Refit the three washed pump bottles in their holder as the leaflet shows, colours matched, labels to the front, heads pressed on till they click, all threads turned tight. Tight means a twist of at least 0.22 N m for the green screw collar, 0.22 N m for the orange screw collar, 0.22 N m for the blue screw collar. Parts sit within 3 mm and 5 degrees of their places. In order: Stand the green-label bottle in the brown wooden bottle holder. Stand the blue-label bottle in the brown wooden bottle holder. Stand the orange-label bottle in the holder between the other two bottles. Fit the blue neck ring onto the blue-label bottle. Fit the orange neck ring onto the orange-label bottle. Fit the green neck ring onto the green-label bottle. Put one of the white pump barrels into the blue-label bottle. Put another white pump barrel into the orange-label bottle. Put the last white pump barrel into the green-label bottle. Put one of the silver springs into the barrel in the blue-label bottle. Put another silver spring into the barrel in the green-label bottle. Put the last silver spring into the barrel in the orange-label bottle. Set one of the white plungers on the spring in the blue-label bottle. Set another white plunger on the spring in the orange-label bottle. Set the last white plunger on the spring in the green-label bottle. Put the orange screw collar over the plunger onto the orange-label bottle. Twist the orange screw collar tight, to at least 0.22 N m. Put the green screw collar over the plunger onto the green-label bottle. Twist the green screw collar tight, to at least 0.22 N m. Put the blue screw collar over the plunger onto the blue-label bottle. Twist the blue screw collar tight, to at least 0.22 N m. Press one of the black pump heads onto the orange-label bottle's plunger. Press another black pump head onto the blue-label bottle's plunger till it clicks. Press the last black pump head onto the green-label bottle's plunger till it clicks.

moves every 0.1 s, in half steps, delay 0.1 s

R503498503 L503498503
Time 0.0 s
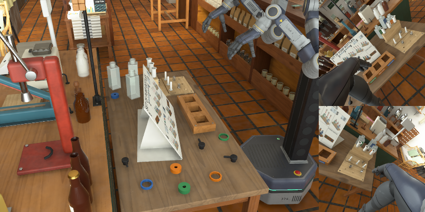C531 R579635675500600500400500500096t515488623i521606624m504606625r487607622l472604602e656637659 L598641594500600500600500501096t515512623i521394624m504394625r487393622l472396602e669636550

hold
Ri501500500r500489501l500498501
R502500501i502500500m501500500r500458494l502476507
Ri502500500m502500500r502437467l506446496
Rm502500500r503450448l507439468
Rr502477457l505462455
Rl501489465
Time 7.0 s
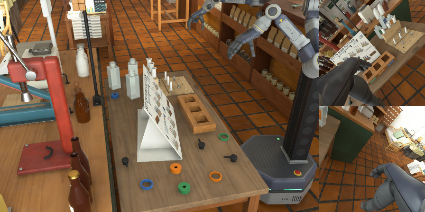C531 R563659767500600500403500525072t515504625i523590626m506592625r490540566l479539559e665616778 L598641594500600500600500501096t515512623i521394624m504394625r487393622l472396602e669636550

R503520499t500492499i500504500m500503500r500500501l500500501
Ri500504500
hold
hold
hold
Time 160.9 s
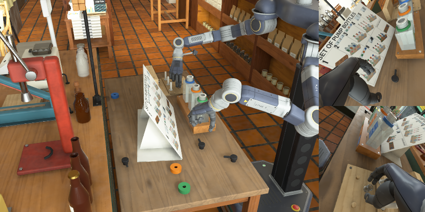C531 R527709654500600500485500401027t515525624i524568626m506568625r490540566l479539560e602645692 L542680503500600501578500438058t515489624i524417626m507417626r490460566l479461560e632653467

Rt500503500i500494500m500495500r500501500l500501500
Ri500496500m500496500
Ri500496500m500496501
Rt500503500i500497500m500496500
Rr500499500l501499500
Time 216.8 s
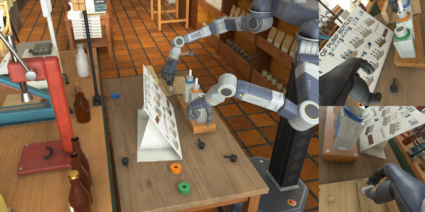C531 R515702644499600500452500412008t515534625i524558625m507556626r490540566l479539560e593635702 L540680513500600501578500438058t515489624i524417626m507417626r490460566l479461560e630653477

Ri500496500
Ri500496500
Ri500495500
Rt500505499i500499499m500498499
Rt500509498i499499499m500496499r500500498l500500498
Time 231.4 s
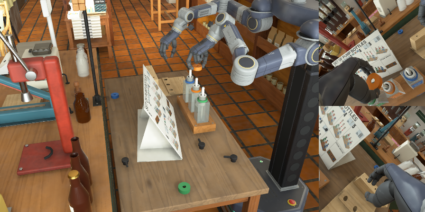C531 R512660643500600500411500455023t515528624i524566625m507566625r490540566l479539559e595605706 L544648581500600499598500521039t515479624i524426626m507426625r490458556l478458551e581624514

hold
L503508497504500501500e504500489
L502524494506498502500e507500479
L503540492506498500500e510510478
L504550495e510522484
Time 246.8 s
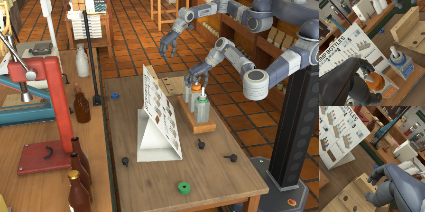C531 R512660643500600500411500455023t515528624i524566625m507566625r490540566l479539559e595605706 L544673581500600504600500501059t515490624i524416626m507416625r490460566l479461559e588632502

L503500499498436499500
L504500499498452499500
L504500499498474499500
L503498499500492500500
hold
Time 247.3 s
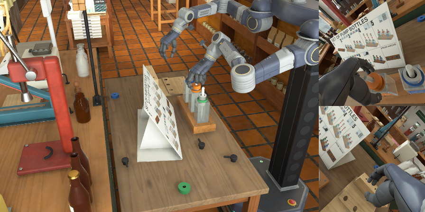C531 R512660643500600500411500455023t515528624i524566625m507566625r490540566l479539559e595605706 L544672581498600502585500552059t515490624i524416626m507416625r490460566l479461559e582634518

L503500497500500500500
L503500499t500497500i499503500m500503500
Lt500488500i499512500m500512500
L500500500m500512500
Lt500489500i500507500m500507500
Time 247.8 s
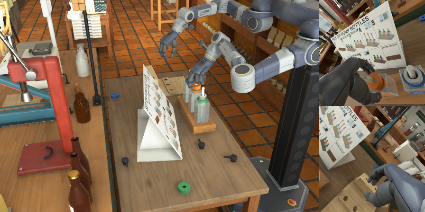C531 R512660643500600500411500455023t515528624i524566625m507566625r490540566l479539559e595605706 L544673581498600503585500553056t515489624i524418626m507418625r490460566l479461559e582634518

Lt500501500m500501500
Lt501492498i500506498m499505498r500500499l500500499
Lt502481496i499511498m499510497r500500497l500500498
Lt502472493i499513497m499513496l501500497
L503500499500502500500t502476494i499511498m500511497r500500497
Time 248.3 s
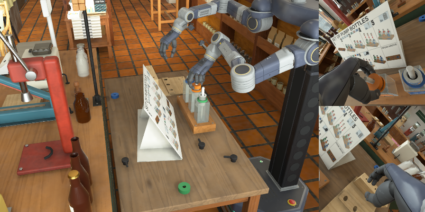C531 R512660643500600500411500455023t515528624i524566625m507566625r490540566l479539559e595605706 L544673581498600503585500553039t515481624i524427625m506427625r490460565l479461558e582634518

L503500497500518500500t501481496m500510498r500500497l501499497e503490480
L503500497500538500500
L503500497500558500500m500510497r500500497l500500498
L503500497500574500500r500500497l500500498e530498430
L503500497502584501500t501478495i498512498m500511497l500500498
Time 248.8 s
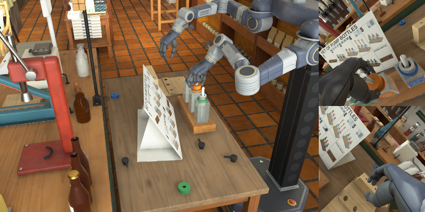C531 R512660643500600500411500455023t515528624i524566625m507566625r490540566l479539559e595605706 L544673581499600502598500521038t515481624i524427625m506427625r490460560l479460554e584633510

L503500497503590499500t501475493i498513497m500512496r500499498l500499498e542494424
L503500497501592498500t501473493i498515497m500513496
L501502496500590500500l500499499
L501502498502586501500r499499499l500499499e522490468
L501500496503582499500
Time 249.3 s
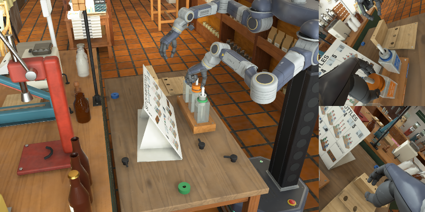C531 R512660643500600500411500455023t515528624i524566625m507566625r490540566l479539559e595605706 L544673581501600502585500447038t515480624i524428626m507427625r491459557l479459552e594632492

L501500496501580498500
L501500498501582498500r500498499
L501500498500586500500e477510534
L501500498500588500500
L501500498500584500500t502475494i499513497m499512497
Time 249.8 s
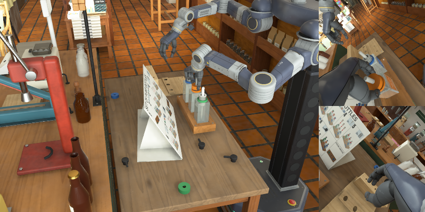C531 R512660643500600500411500455023t515528624i524566625m507566625r490540566l479539559e595605706 L543673580503600500514500401038t515480624i524428626m507427625r490457556l478459551e593632494

L502500501502574501500t501481496i499510498m500509498
L503500499501564503500e468486552
L503500499499556502500m500510497
L503500499498552499500e473474552
L501498498500552500500
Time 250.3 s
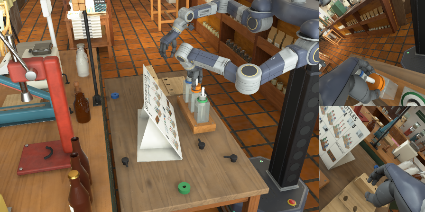C531 R512660643500600500411500455023t515528624i524566625m507566625r490540566l479539559e595605706 L543673581503600499453501412038t515481624i524428626m507427625r490457556l478459551e584630509

L501498498499552502500
L502500501500552500500e480476561
L503500499500550500500
L503498499499546502500
L503498499499536502500
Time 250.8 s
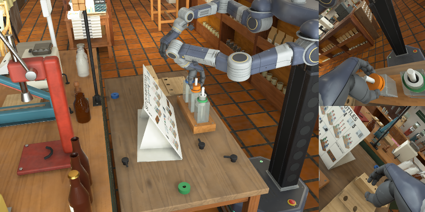C531 R512660643500600500411500455023t515528624i524566625m507566625r490540566l479539559e595605706 L543673581502600498417501445038t515481624i524428626m507427625r490457556l478459551e578624524

hold
L503498497500504500500
hold
hold
Lt501481496m500509497
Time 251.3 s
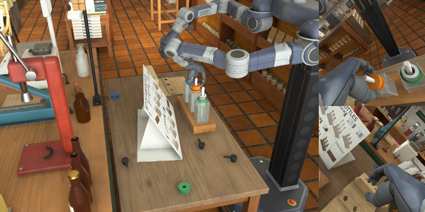C531 R512660643500600500411500455023t515528624i524566625m507566625r490540566l479539559e595605706 L543673581502600497411500455039t515481624i524428626m507427625r490457556l478459551e577623529

Lt500491499i499505499m500504499
L503496499t500501500i500499500m500499500
Lt500501500i500498500m500498500
L503498499500496500500t500502500i500497500m500497500
L504498499500480500500t500503500i500496500m500496500
L505498498500460500500t500508500i500492500m500492500r500502502l500501501
L504500495500440500500i500492500m500492500r500501504l500501503e516514433
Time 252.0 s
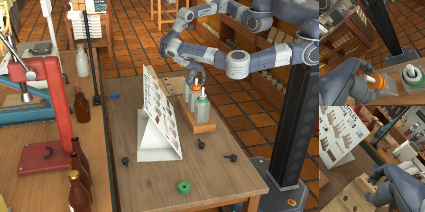C531 R512660643500600500411500455023t515528624i524566625m507566625r490540566l479539559e595605706 L543673581502600497416500445047t515485625i524423626m507423626r490457556l478459551e578624527

L504500495500422500500r500503505l501503504
L504500495500408500500t500501500r500501506l501501505
R503498499 L503500497501400503500r500500504e548524402
L504498499501396503500r500500504l500500503
L506498500500396500500r500500502
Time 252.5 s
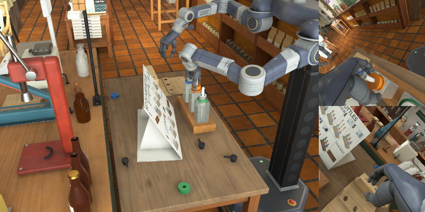C531 R512660643500600500411500455023t515528624i524566625m507566625r490540566l479539559e595605706 L543673580503600499473500404060t515490625i524416626m507416626r490460563l479461557e586629504

L506498500501406498500r500500502l500500502e535486445
L504498499502416501500
L504500499502420501500r500500501e514484478
L504500499502420501500e506504494
L503498499500426500500
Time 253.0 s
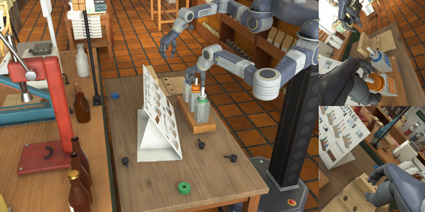C531 R512660643500600500411500455023t515528624i524566625m507566625r490540566l479539559e595605706 L544673580502600502556500417059t515490625i524416626m507416626r490459566l478461559e595626490

L502498501500440500500
L500498500500458500500
L501500498500478500500
hold
hold
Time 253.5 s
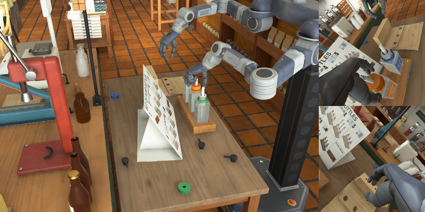C531 R512660643500600500411500455023t515528624i524566625m507566625r490540566l479539559e595605706 L544673581501600503588500453059t515490625i524416626m507416626r490460566l478461559e593627492

L503498499
Lt500494500i500506500m500507500
L503500499t500489500i500511500m500512500
L503502497t500489500i500511500m500512500
Lt500491500m500506500
Lt500499499m500502499
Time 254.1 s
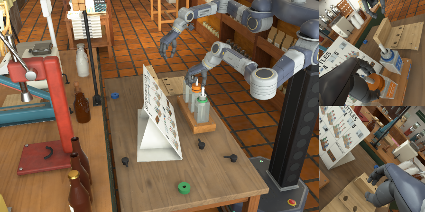C531 R512660643500600500411500455023t515528624i524566625m507566625r490540566l479539559e595605706 L544673581501600503588500453041t515482625i524426626m507426626r490460566l478461559e593627492

Lt501488497i499507498m499507497r500500498l501500499
Lt502478494i498512497m499511496r500500497l501500497
Lt502475493i498512497m499512496
L503498499500508500500t501482496i499508498m500508498r500500497l501500497
L503498499500526500500r500500497e505492491
L503498499500540500500t501483497l500500498
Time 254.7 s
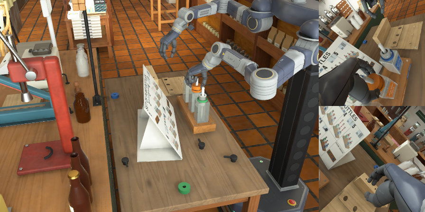C531 R512660643500600500411500455023t515528624i524566625m507566625r490540566l479539559e595605706 L544673580501600503588500452038t515480624i523428625m506427625r490460563l479461557e593627492

L501498496500548500500m500509498r500500497l500500498
L503498499502552501500
L503498499502554501500t499483497r500499497l500499498
L501498498500554500500t498481496i499510499l500499498
L503500499500554500500t497479495i499511498m500509497
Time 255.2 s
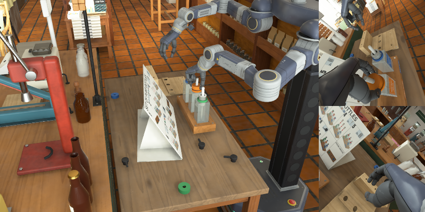C531 R512660643500600500411500455023t515528624i524566625m507566625r490540566l479539559e595605706 L544673580502600502557500418038t518480624i523427625m506427625r490460559l479460553e595628490

L503500499500556500500t495476493i499513497m500510496r499499498l500499499e486510521
L503500499500556500500t493475493i499514497m501511497
L504498499500550500500t490476493m501510497l500499499
L504498499500480500500t487476493i500515497r500498499
hold
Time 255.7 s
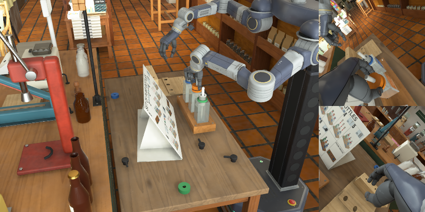C531 R512660643500600500411500455023t515528624i524566625m507566625r490540566l479539559e595605706 L543673580503600501513500401037t522479624i523426626m505430624r490458556l478459551e592631495

hold
hold
hold
Lt497488498i499507499m501505499
Lt501500500i499500500m500501500
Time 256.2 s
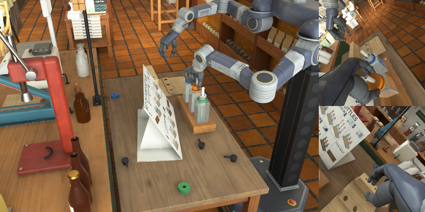C531 R512660643500600500411500455023t515528624i524566625m507566625r490540566l479539559e595605706 L543673580503600501530500405037t516480624i524426626m506428625r490457556l478459551e593631493

Lt500501500i500498500m500499500
Lt500502500i500497500m500497500
Lt499503500i500496500m500496500
Lt499508500i500493500m500492500r500501502l500501501
Lt499508500i500493500m500491500r500504504l501503503
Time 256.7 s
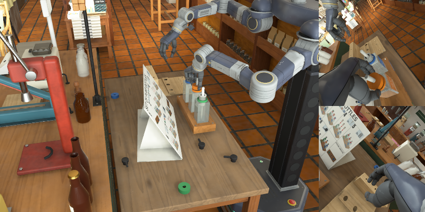C531 R512660643500600500411500455023t515528624i524566625m507566625r490540566l479539559e595605706 L543673580503600501530500404044t516483624i524423626m506425625r490457556l478459551e593631493

Lr500501505l501502505
Lm501497500r500501503
Lr500499504
Lr500500503l500499503
Lr500499503l500500504
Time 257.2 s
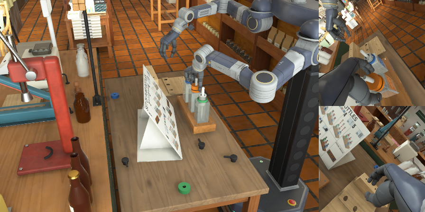C531 R512660643500600500411500455023t515528624i524566625m507566625r490540566l479539559e595605706 L543673580503600501530500404059t515490624i524416626m506416625r490459561l479461556e593631493

Lr500500502l500500502
Ll500500501
Lr500501501
L503486499t500501500i500499500m500499500r500501501l501500501
L503464499
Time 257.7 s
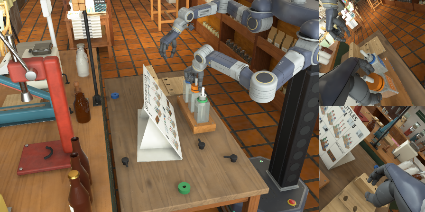C531 R512660643500600500411500455023t515528624i524566625m507566625r490540566l479539559e595605706 L543673580503600501530500404060t515491624i524416626m507416625r490459565l478461559e593631493

L503438499500498500500e492464499
L503418497500494500500r500500501e493450495
L502418490500486500500e499452491
L499438480500476500500e508462484
L496468463500470500500e521474471
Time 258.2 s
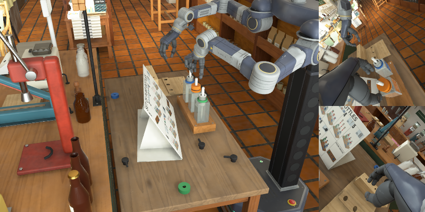C531 R512660643500600500411500455023t515528624i524566625m507566625r490540566l479539559e595605706 L543655579503600501537500407061t515491624i524415626m507416625r490460566l479461560e592621492

L492496440499466502500
L487520417497460501500
L485536399498456499500
L484544390500454500500e563514448
L483546388500454500500
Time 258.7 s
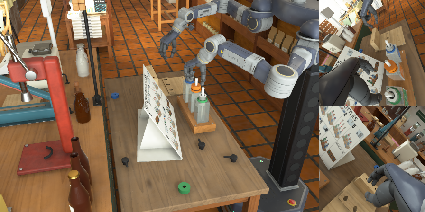C531 R512660643500600500411500455023t515528624i524566625m507566625r490540566l479539559e595605706 L539658558502600501569499427061t515491624i524415626m507416625r490460566l479461560e603619480

L481546387499454502500
L481546387497452501500e553518472
L482546385498452499500e549514477
L481546387497452501500e543514481
L483546388497452501500e537514486
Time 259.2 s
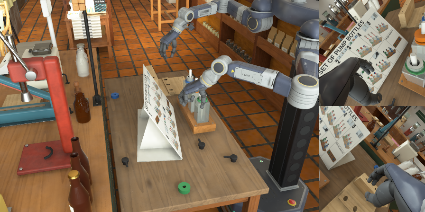C531 R512660643500600500411500455023t515528624i524566625m507566625r490540566l479539559e595605706 L534671526502600502594499465061t515491624i524415626m507416625r490460566l479461560e619624470

L481544387497454501500e529516491
L481546387497454501500e520520497
L481546387498452499500e511518500
L481546387500452500500e506520502
L481544387497452501500e498522506
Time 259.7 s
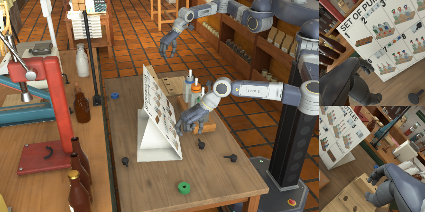C531 R512660643500600500411500455023t515528624i524566625m507566625r490540566l479539559e595605706 L528685495501600501599499510061t515491624i524415626m507416625r490460566l479461560e627629468

L483544388497452501500e493520508
L482546389497452501500e481518512
L481544393497456501500e471516515
L481538404497460501500e468514518
L486530421497466501500e465512519
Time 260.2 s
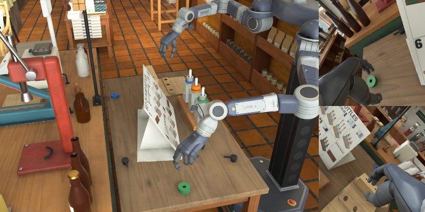C531 R512660643500600500411500455023t515528624i524566625m507566625r490540566l479539559e595606706 L523697464500600500585499552061t515491624i524415626m507416625r490460566l479461560e624634470

L489524441497474501500e468510518
L494514464497484501500e476504513
L498502487
hold
L501498503500500500500
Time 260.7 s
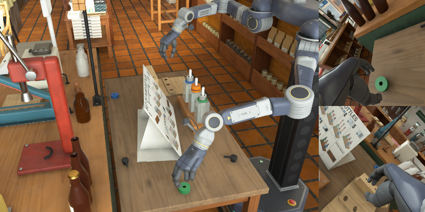C531 R512660643500600500411500455023t515528624i524566625m507566625r490540566l479539559e595605706 L520702452500600499575500566061t515491624i524415626m507416625r490460566l479461560e618636474

hold
hold
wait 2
L501498503
hold
L501498503
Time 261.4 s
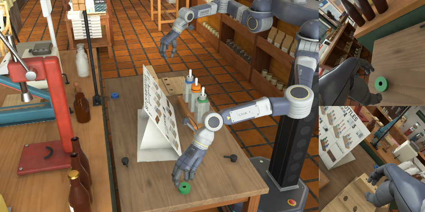C531 R512660643500600500411500455023t515528624i524566625m507566625r490540566l479539559e595605706 L520702452500600500575500566061t515491624i524415626m507416625r490460566l479461560e618636474

hold
hold
L502512501
L502528501
L501538503
L502540501
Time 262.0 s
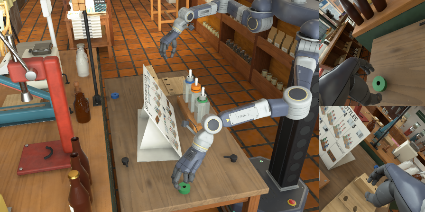C531 R512660643500600500411500455023t515528624i524566625m507566625r490540566l479539559e595605706 L520706453500600500575500566061t515491624i524415626m507416625r490460566l479461560e618637475

L502534501
L502526501
L502512501
hold
hold
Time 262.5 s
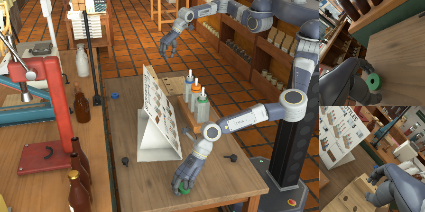C531 R512660643500600500411500455023t515528624i524566625m507566625r490540566l479539559e595605706 L520714453500600500575500566061t515491624i524415626m507416625r490460566l479461560e616641477

hold
Lt500491500i500507500m500508500
Lt500488500i500511500m500512500
Lt500488500i500511500m500511500
Lt500497500i500501500m500501500r500500499
Lt500493499i500502499m500503499r500500498l500500498
Lt501486497i499505498m500506498r500500497
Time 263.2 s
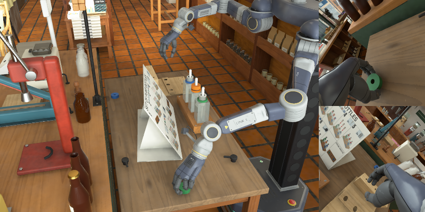C531 R512660643500600500411500455023t515528624i524566625m507566625r490540566l479539559e595605706 L520714453500600500575500566042t515482625i524425626m507425625r490460566l479461560e616641477

Lt501485497i499507499m499508498r500500497l500500497
Lt501484497i499508499m499511498r500500497
L502488501r500500497l501499497
L503472503i500508499r500500497
L508456518500504500500t500489498i500505499m500507498r500500497l501499498e512482485
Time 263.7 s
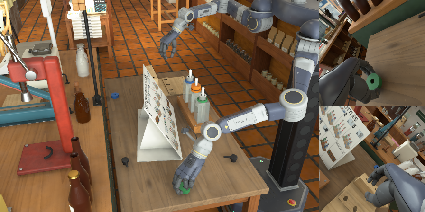C531 R512660643500600500411500455023t515528624i524566625m507566625r490540566l479539559e595605706 L520713453500600499575500566039t516479624i523426625m506426625r490460562l479460556e616641477

L513450541500506500500r500500497l500500498e522476480
L521446567500508500500l500500498e525478479
L526444588500508500500t500487497m500508498r499499498l500500498e523482483
L530440600502508501500t500485497i499506499l500499498e518480485
L530438606502510501500t500483496i499507499m500509497e510476489
